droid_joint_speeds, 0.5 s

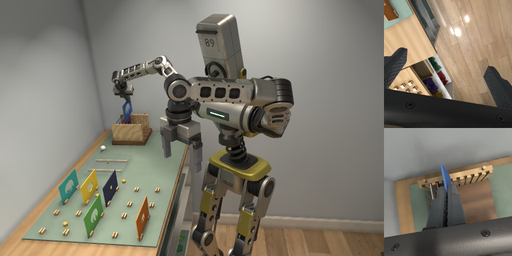R joints 36 121 -76 64 -87 71 95, 9 -808 260, -45 -35 -82, -61 79 0, 2. L joints 134 26 -121 66 -51 99 -147, 500 197 431, 0 0 -100, 0 100 0, 110. Torso joints 443. Base. Camera 994 745 860, -64 -65 -41, -70 71 -4

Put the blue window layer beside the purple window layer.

[0.02, -0.04, -0.09, 0.01, 0.01, -0.08, 0.05, 1.00, 0.00, 0.00, 0.00, 0.00, 0.00, 0.00, 0.00, 0.00, 0.000, 0.000, 0.000, 0.000]
